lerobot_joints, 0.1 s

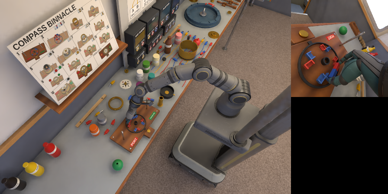R joints -23 53 13 73 32 35 -90, 500 366 43, 16 -2 -99, -4 100 -2, 31, tips 12 8 105, 13 64 105, 5 38 53. Torso joints 527. Base. Camera 165 735 1069, 28 -45 -85, -83 -55 1
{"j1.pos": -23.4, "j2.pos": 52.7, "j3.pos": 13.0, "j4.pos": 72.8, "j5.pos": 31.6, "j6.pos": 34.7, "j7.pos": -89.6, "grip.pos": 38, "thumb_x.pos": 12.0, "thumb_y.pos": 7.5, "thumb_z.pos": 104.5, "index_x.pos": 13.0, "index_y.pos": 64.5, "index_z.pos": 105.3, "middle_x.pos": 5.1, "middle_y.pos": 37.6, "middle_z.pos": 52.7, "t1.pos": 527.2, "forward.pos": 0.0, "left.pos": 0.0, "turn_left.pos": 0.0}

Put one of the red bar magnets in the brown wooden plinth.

{"j1.pos": -22.3, "j2.pos": 50.8, "j3.pos": 14.9, "j4.pos": 77.4, "j5.pos": 32.3, "j6.pos": 28.3, "j7.pos": -93.5, "grip.pos": 19, "thumb_x.pos": 12.6, "thumb_y.pos": 25.0, "thumb_z.pos": 102.6, "index_x.pos": 14.6, "index_y.pos": 47.9, "index_z.pos": 102.1, "middle_x.pos": 5.1, "middle_y.pos": 37.6, "middle_z.pos": 52.6, "t1.pos": 527.2, "forward.pos": -0.1, "left.pos": -0.2, "turn_left.pos": 0.0}
